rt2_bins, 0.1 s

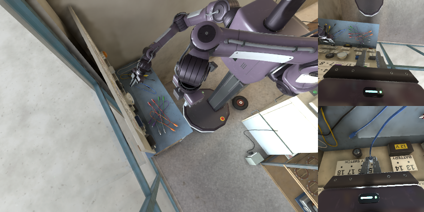R 632 -357 110, 66 1 -76, 0 100 0, 10. L 507 66 579, 0 1 -100, 0 100 1, 30. Base. Camera 677 209 1125, -12 -29 -95, -87 50 -4

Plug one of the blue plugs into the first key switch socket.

0 132 128 129 128 128 128 255 128 128 128 128 128 128 186 128 128 128
